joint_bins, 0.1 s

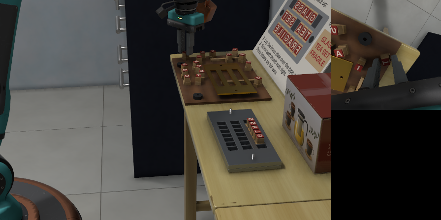R joints -44 13 103 0 65 -4, 556 482 40, 0 0 -100, -75 66 0, 24. Camera 613 -1014 606, -7 88 -46, 100 7 -2

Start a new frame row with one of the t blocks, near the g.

128 128 128 128 128 128 55
